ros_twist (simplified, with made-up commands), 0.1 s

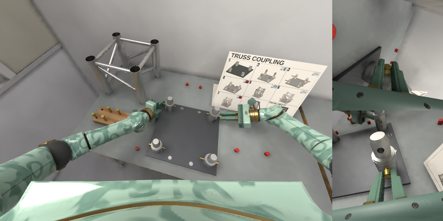R 458 -296 51, 23 84 -49, 96 -26 0, 14. L 541 24 51, 77 -50 -40, 40 -10 91, 15. Base. Head 0 57. Camera 119 0 634, 54 0 -84, 0 -100 0

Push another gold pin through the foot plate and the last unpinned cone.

right_twist: {linear: {x: 0.006, y: 0.013, z: 0.001}, angular: {x: 0.00, y: 0.00, z: 0.00}}
right_gripper: {position: 0.000}
left_twist: {linear: {x: -0.006, y: -0.021, z: -0.002}, angular: {x: 0.00, y: 0.00, z: 0.00}}
left_gripper: {position: 0.000}
cmd_vel: {linear: {x: 0.000, y: 0.000}, angular: {z: 0.00}}
head: {pan: 0.00, tilt: 0.00}
